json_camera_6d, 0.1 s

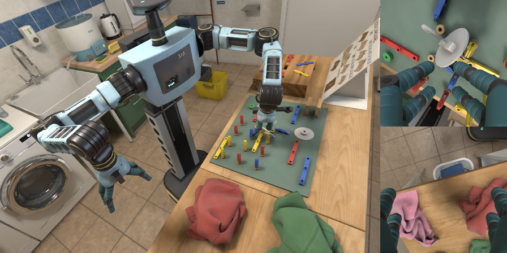R -187 186 623, 19 71 68, 71 -58 40, 112, tips 19 -66 131, 19 66 131, -19 66 131, -19 -66 131. L 312 -19 891, 20 39 90, -10 92 -38, 22, tips 19 19 131, 19 -19 131, -19 -19 131, -19 19 131. Base. Camera 776, -19 -71 -68
{"right": {"position": [-0.187, 0.186, 0.623], "rotation": [-0.675, -0.406, 0.616, 0.712, -0.577, 0.400], "gripper": 0.112, "thumb": [0.019, -0.066, 0.131], "index": [0.019, 0.066, 0.131], "middle": [-0.019, 0.066, 0.131], "ring": [-0.019, -0.066, 0.131]}, "left": {"position": [0.312, -0.019, 0.891], "rotation": [0.975, 0.017, -0.223, -0.102, 0.921, -0.376], "gripper": 0.022, "thumb": [0.019, 0.019, 0.131], "index": [0.019, -0.019, 0.131], "middle": [-0.019, -0.019, 0.131], "ring": [-0.019, 0.019, 0.131]}, "base": [0.000, 0.000, 0.000]}

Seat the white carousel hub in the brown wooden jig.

{"right": {"position": [-0.187, 0.186, 0.623], "rotation": [-0.675, -0.406, 0.616, 0.712, -0.576, 0.401], "gripper": 0.112, "thumb": [0.019, -0.066, 0.131], "index": [0.019, 0.066, 0.131], "middle": [-0.019, 0.066, 0.131], "ring": [-0.019, -0.066, 0.131]}, "left": {"position": [0.312, -0.020, 0.894], "rotation": [0.849, 0.466, -0.251, -0.520, 0.820, -0.240], "gripper": 0.022, "thumb": [0.019, 0.020, 0.131], "index": [0.019, -0.019, 0.131], "middle": [-0.019, -0.019, 0.131], "ring": [-0.019, 0.019, 0.131]}, "base": [0.000, 0.000, 0.000]}
